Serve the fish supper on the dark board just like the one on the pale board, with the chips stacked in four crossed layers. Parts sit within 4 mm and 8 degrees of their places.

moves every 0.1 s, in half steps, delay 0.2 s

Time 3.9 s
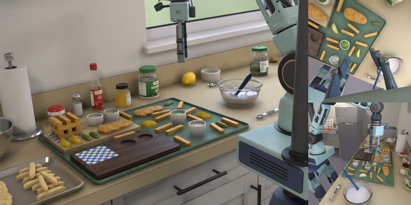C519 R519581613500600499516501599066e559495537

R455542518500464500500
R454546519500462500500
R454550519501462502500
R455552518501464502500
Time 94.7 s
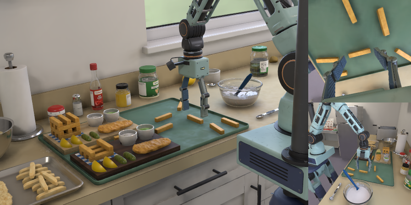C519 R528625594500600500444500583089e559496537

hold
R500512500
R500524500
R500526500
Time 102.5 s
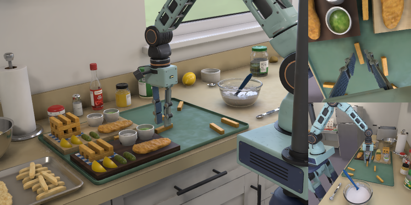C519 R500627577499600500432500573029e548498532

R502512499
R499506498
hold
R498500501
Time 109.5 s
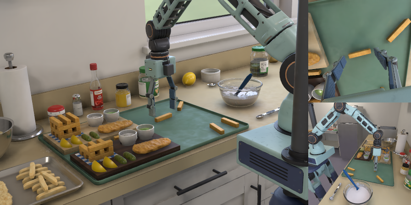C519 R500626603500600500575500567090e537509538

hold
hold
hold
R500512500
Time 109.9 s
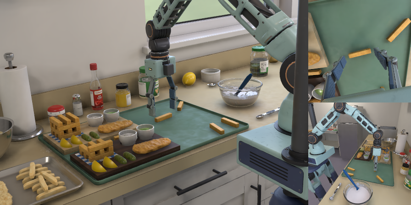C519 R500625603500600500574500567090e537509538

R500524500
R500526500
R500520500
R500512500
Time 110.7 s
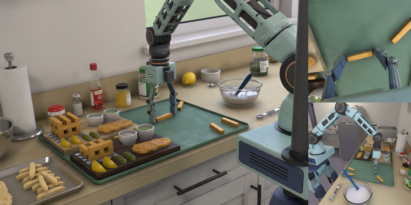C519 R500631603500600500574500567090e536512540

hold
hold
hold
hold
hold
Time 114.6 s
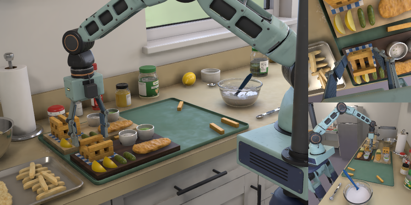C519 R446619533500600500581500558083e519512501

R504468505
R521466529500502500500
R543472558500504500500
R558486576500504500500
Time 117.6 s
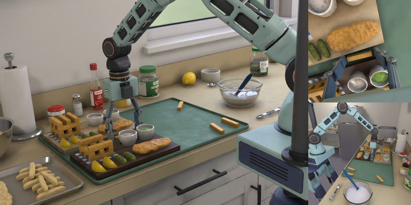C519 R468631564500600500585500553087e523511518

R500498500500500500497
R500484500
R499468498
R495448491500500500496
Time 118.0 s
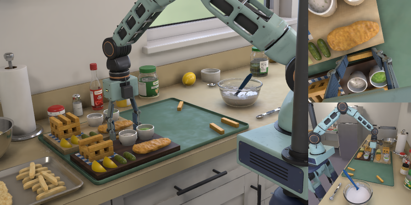C519 R468631564500600500584500554074e523511517

R489434480500500500509
R479432458
R467442437500498500500
R459466420500496500500
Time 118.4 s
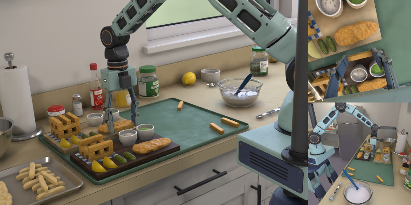C519 R467621562499600500584501554074e526507514

R456484412500496500500
R456498412500496500500
R457504417500496500500
R463512427
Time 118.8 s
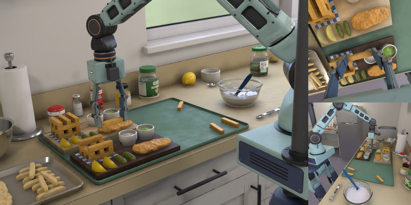C519 R459612545499600500583500555075e528503505

R472520446498498501500
R483524465498498501500
R492522483
R497514492
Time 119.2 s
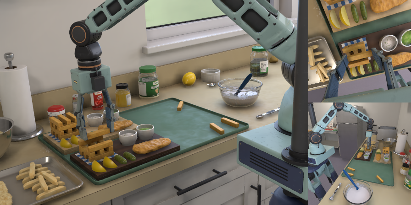C519 R451614529500600500582500557075e524506499

hold
hold
hold
R500506503
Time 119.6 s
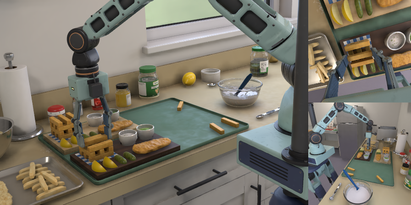C519 R450617527499600500582501557075e523507498

R500512503500498500500
R500512500
R500506500500500500510
R500502500500500500508
hold
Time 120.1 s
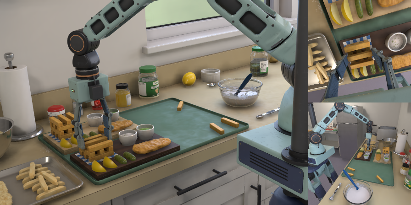C519 R450619527499600500581501558075e522508499

hold
R500498500
R500484500
R504470502
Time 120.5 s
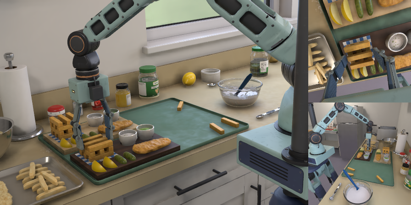C519 R450620527499600500581501558083e522508499

R527466512500502500500
R556472525500504500460
R579484535500506500460e547460501
R590494539500508500460
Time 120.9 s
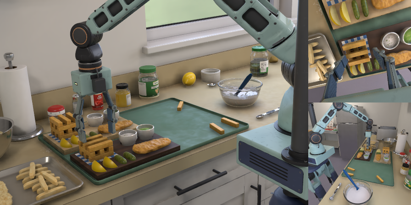C519 R454614529499600500582501557083e525505499

R594500541499508498460
R593500543499508498464
R593500543500508497500
R595500542502506499500
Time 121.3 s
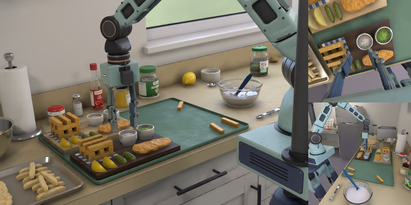C519 R473612538499600500585501553045e536496500

R595500542500506500500
R592500542499508498500
R592500542500508497500
R593500543500508497500
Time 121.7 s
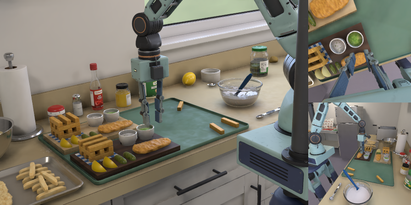C519 R494612547498600500588502548030e548489503

R595498542499508498500
R592500542499506498500
R593504543502506499500
R592508542502508499500
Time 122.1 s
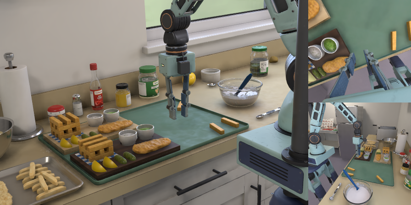C519 R512612556499600499590501543029e558485506

R591518540500508497500e511498514
R583528536499506498500e498504520
R565538530500504497500e487508528
R545544521502504499500e481512531
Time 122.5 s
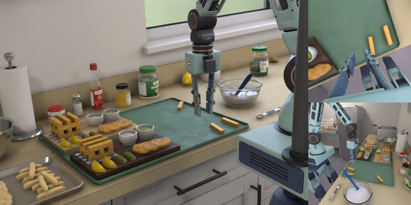C519 R535615566499600500593501538030e564484509

R523542510
R511532504
R501514502
R500504500
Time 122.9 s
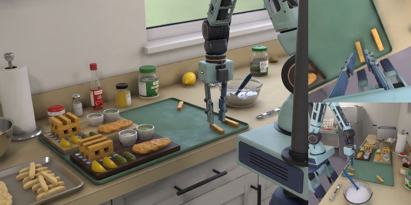C519 R543623570499600500593501536030e560486516

R500500500
hold
R500502500
R500512500
R500522500
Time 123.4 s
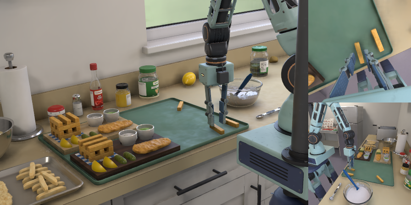C519 R543625570499600500593500536029e559487517

R500524500500502500500
R499520498
R500512500500500500500
R500506500
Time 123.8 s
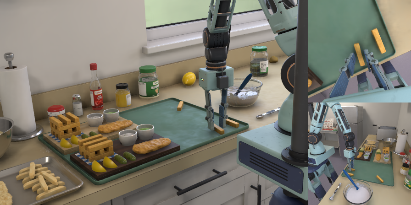C519 R543629570500600500594500535029e557489519

R500502500
hold
R500500500500500500484
hold
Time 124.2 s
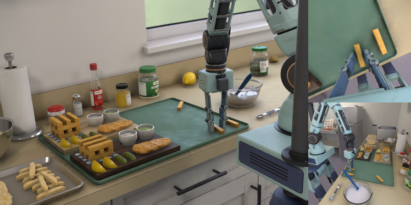C519 R543631570500600500594500535029e556489521

hold
hold
R500496500
R499482498
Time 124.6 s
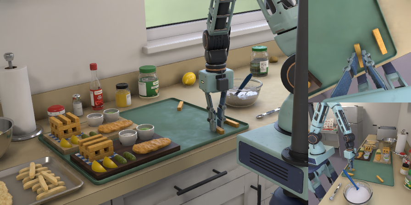C519 R543631570500600500594500535015e556489521

R495466497
R480448491500498500500
R459438484500496500500
R436440474500494500500
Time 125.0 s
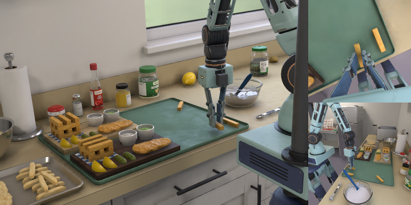C519 R542626569499600500594501535015e558488518

R421454465500494500500
R410468461500494500500
R404478459500492500500
R404488459500492500500
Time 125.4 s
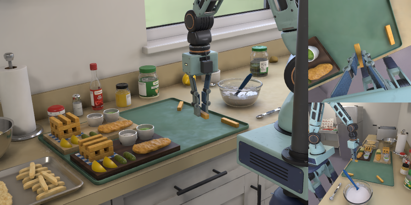C519 R528614563499600500592500539015e562484509

R402496458498492501500
R404500459498492501500e453516486
R405500458500492500500
R402500458500492500500
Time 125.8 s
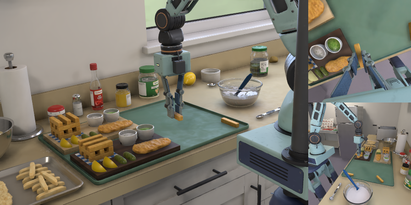C519 R507612554500600500589500545015e556486506

R404500459500492503500
R404500459500492503500
R405500458500492503500
R405500458498492501500
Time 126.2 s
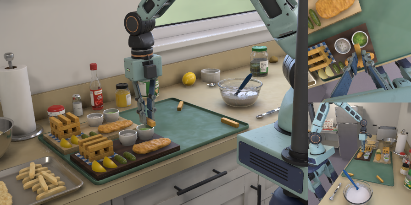C519 R485611544500600500586500550015e545491503

R408500461500492500500
R421502468501492502500
R434504471500494503500
R457508481e473522491
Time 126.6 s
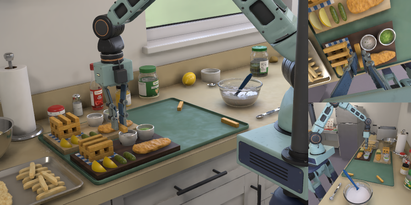C519 R465611535500600500583500555015e534498501

R474512490501498502500
R488508494
hold
R500498500498500501500
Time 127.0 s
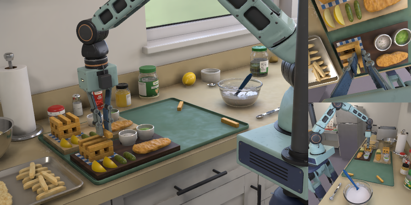C519 R456613531500600500582500558015e527503499

hold
hold
R500508500
R500514500500498500500
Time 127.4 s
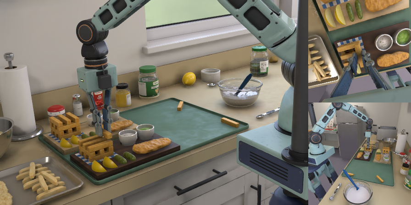C519 R456613531500600500582500558015e527503499

R498512501
R498506501500500500508
hold
hold
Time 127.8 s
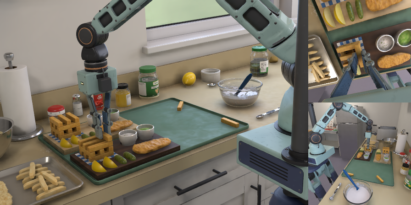C519 R456615531500600500581501558015e526504499

hold
R500496500
R500482500
R504466505500500500506
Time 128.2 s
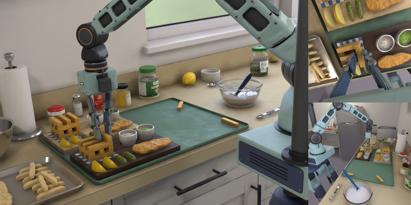C519 R456616531500600500581501558023e526504499

R516460523500506500500
R530460548500512500500
R544476572500516500500
R553492586500520500500
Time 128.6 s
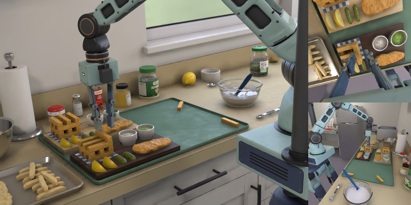C519 R458608535499600500583500556029e529501499

R557500590500522500500
R558500592500522500500
R559500594499522498500
R555500592499522498500
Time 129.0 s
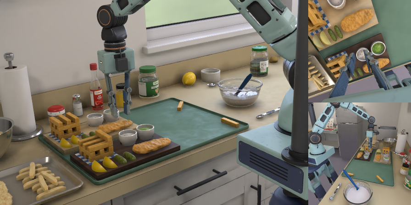C519 R468606551499600500590501544029e534498506

R555500592502522499500e502506532
R557500590502522499500e502508532
R557500590500522500500e503510539
R556500593500522500500e504514543
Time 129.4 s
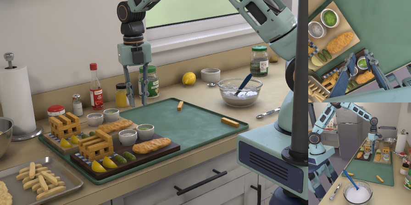C519 R482606574500600500596500527029e535499514

R558500595502522499500
R558500592500522500500
R558502592500522500500
R557504590502522499500
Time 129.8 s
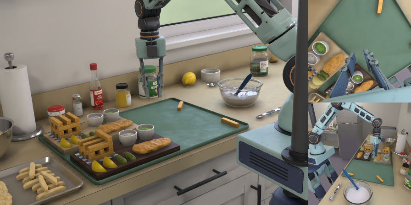C519 R494606595500600499600500510029e536502524

R555512589503522500500
R555520589501522502500
R553532586500520500500
R547546578502518499500
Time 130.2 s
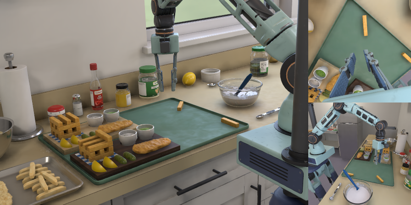C519 R507608615500600499600500493029e537508536

R535558557503514500500
R521560537501508502500
R512548518
R503536508502502499500
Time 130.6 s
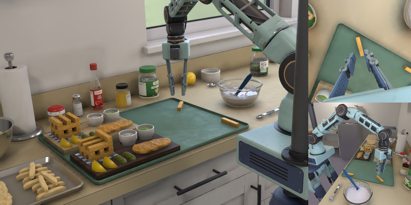C519 R516619629499600499598500481029e539518549

R500518500
R499504498
hold
hold
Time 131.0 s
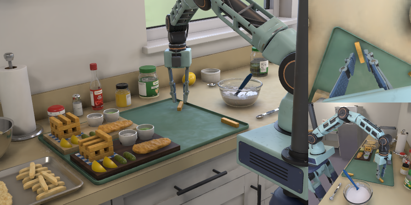C519 R517625631500600499598500479029e538523553

R500512500
R501524502
R501526502
R500520500e493510501
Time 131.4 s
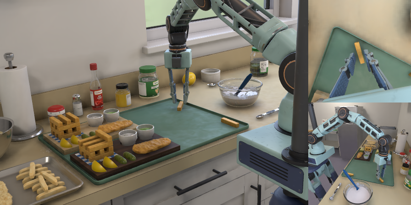C519 R517627631500600500598500479029e538523553

R500512500e493506498
Re497502500
R500502500
R500500500501500502485
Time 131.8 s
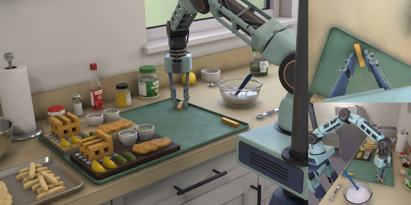C519 R517631631500600500598500479029e537525554

hold
R500500500500500500500
hold
R500498500
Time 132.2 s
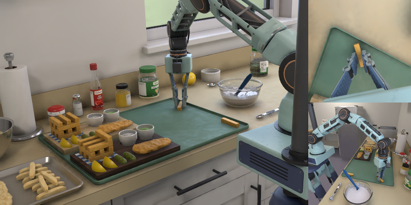C519 R517631631499600500598501479015e537525553

R500484500
R498464497
R490442485500496500500
R481428469500492500500
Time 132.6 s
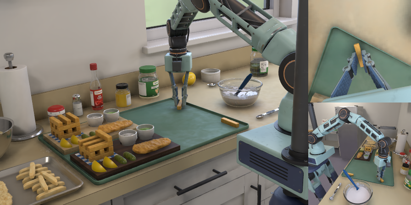C519 R517628631499600500598501479015e537524553

R466430448500490500500
R452440431499486498500
R444456420499482498500
R440472415500480500500
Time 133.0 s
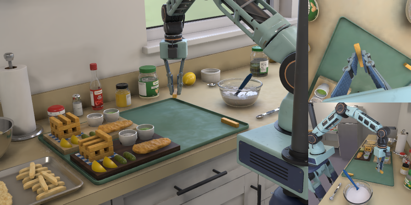C519 R512614623499600500599501486015e538515546

R440482412500480500500
R439488411499482498500e487478442
R439496411497482500500e485484446
R438500409498480501500
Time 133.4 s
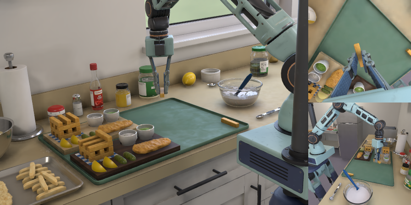C519 R499608604499600501600501500015e536506532

R439500411500480500500
R439500411499480498500
R439500411497480500500
R439500411498480501500
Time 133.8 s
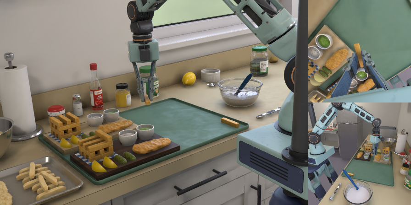C519 R485608584500600500599500515015e534502520

R440500412500482500500
R439500411500482500500
R437500412498480501500
R439500413498480501500
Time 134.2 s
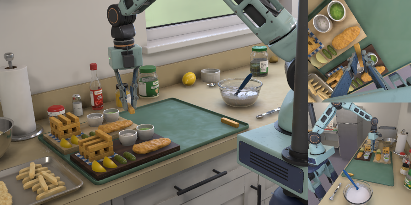C519 R474607566500600500596500528015e532501512

R440500412500480500500
R439502411500480500500
R440502412498482501500e477518462
R443504415498482501500e476520463
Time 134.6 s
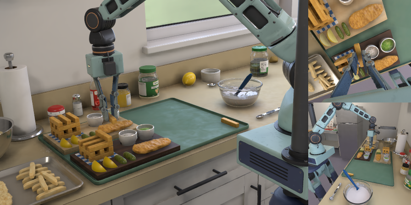C519 R458608544500600500590500544015e529502504

R449512426500484500500e477522475
R458518441500486500500
R474524464
R490524485500496503500
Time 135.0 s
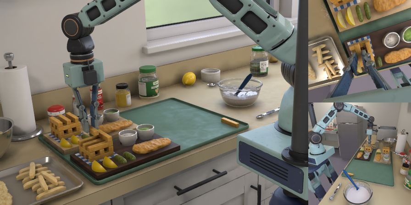C519 R447609526500600500583500555015e523507497

R496514495
R499504498
hold
hold
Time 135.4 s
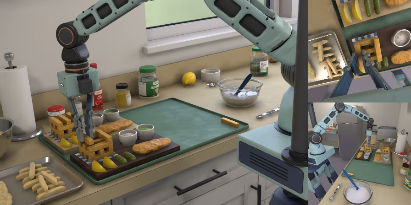C519 R444613523499600500582501558015e521509496

R501506502
R501512502
R500512500
R500506500500500500508
hold
